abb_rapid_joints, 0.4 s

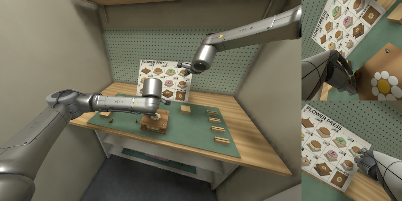R joints 127 59 -124 90 -97 45 -100, 731 -210 187, 22 5 -97, 94 -26 20, 36, tips 31 105 101, 28 155 104, 5 160 117, -19 156 106. L joints 80 35 -71 117 44 -105 76, 630 31 75, 10 31 -95, -99 15 -6, 1, tips 18 -39 122, 19 -66 123, 7 -48 69, -11 -46 61. Torso joints 517. Base. Head 1 34. Camera 141 1 455, 83 1 -56, 1 -100 0
T_ROB_R: MoveAbsJ [127.1,58.5,-124.3,90.1,-97.5,45.2,-100.2], vmax, fine, tool0;
T_ROB_R: g_MoveTo 36.1;
T_ROB_R: Set_thumb [30.5,104.9,100.8];
T_ROB_R: Set_index [28.4,154.9,104.1];
T_ROB_R: Set_middle [4.5,159.6,117.4];
T_ROB_R: Set_ring [-19.2,156.3,105.6];
T_ROB_L: MoveAbsJ [80.1,35.1,-70.9,116.9,43.8,-104.8,76.2], vmax, fine, tool0;
T_ROB_L: g_MoveTo 1.4;
T_ROB_L: Set_thumb [17.8,-39.2,121.8];
T_ROB_L: Set_index [18.8,-66.0,123.2];
T_ROB_L: Set_middle [6.9,-47.6,69.4];
T_ROB_L: Set_ring [-10.9,-46.3,61.4];
Set_torso [516.5];
Set_base [0.0,0.0,0.0];
Set_head [0.7,33.9];

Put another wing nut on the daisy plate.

T_ROB_R: MoveAbsJ [126.9,58.3,-124.4,90.4,-98.1,44.9,-99.4], vmax, fine, tool0;
T_ROB_R: g_MoveTo 37.5;
T_ROB_R: Set_thumb [30.2,105.1,100.9];
T_ROB_R: Set_index [28.5,154.9,104.1];
T_ROB_R: Set_middle [4.5,165.2,109.8];
T_ROB_R: Set_ring [-19.0,155.9,106.0];
T_ROB_L: MoveAbsJ [82.4,43.9,-71.0,119.7,48.7,-94.4,68.8], vmax, fine, tool0;
T_ROB_L: g_MoveTo 12.2;
T_ROB_L: Set_thumb [16.3,-30.5,122.1];
T_ROB_L: Set_index [18.0,-70.7,123.3];
T_ROB_L: Set_middle [6.9,-47.0,79.4];
T_ROB_L: Set_ring [-10.8,-43.7,70.7];
Set_torso [521.3];
